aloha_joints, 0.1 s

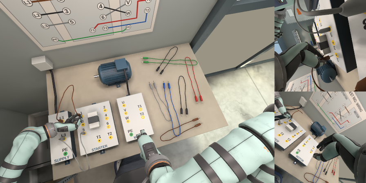R joints 137 52 -75 136 -115 107 -100, 305 -28 296, 0 1 -100, 100 0 0, 19, tips 13 24 104, 18 55 105, 3 55 105. L joints 35 74 -30 107 140 -54 -111, 502 226 108, 70 -40 -59, 49 87 0, 1, tips 13 -30 104, 13 -50 105, 6 -38 53. Torso joints 230. Base. Camera 336 11 781, 31 -14 -94, -26 -96 6
[0.614, 1.295, -0.517, 1.859, 2.452, -0.949, -1.944, 0.02, 0.013, -0.030, 0.104, 0.013, -0.050, 0.105, 0.006, -0.038, 0.053, 2.392, 0.913, -1.313, 2.372, -2.014, 1.867, -1.739, 0.24, 0.013, 0.024, 0.104, 0.018, 0.055, 0.105, 0.003, 0.055, 0.105, 0.230, 0.000, 0.000, 0.000]

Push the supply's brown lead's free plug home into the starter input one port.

[0.601, 1.290, -0.508, 1.857, 2.456, -0.946, -1.960, 0.00, 0.014, -0.042, 0.100, 0.015, -0.038, 0.101, 0.006, -0.038, 0.052, 2.392, 0.913, -1.313, 2.372, -2.014, 1.867, -1.738, 0.24, 0.013, 0.023, 0.105, 0.018, 0.055, 0.106, 0.004, 0.056, 0.105, 0.230, 0.000, 0.000, 0.000]
